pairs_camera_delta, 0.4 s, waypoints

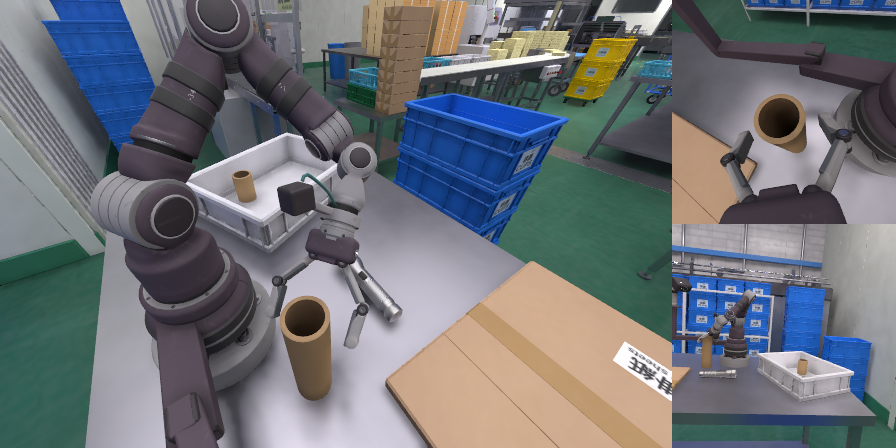R -28 110 267, -27 95 -13, -93 -23 27, 80. Camera 1197, 0 -77 -64

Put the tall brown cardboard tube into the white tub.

position x=-4 y=+14 z=-2 rotation rx=+0.1 ry=+0.1 rz=-0.1 grip=-4
